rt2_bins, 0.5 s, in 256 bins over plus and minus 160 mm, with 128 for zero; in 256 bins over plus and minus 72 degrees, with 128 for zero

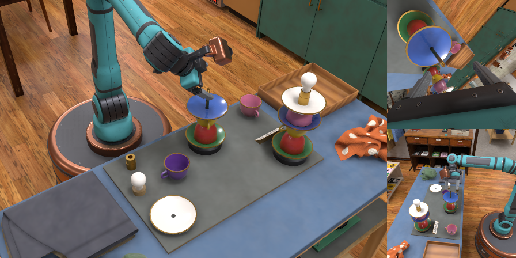R 624 128 267, -12 69 -71, -84 32 44, 99. Camera 1503 -449 1022, -63 39 -67, 50 87 3

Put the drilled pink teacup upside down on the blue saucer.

0 116 204 100 111 103 186 24
